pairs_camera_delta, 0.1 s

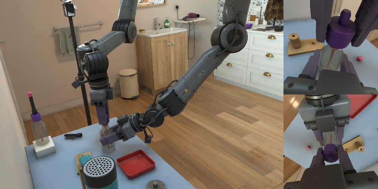R -137 86 895, 7 92 39, -7 39 -92, 34. L -133 160 926, -86 42 29, 12 -39 91, 50. Base. Camera 555, -8 -92 -39

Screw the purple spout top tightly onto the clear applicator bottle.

R: position x=+0 y=+4 z=+2 rotation rx=-0.1 ry=+0.0 rz=+0.0 grip=-33 | L: position x=+0 y=+0 z=+0 grip=-9 | base forward=+0 left=+0 turn_left=+0.0
